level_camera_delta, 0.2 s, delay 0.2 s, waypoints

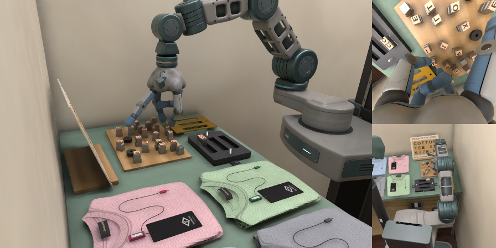R -50 293 762, 0 100 0, -63 0 78, 22, tips 0 -20 157, 126 0 136, 0 20 157, 23 0 98. Base. Camera 353, 1 37 93, 100 -2 0

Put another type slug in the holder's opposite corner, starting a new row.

R501515500500500500501t500499500i500500500m500501500r500500500 B500500500
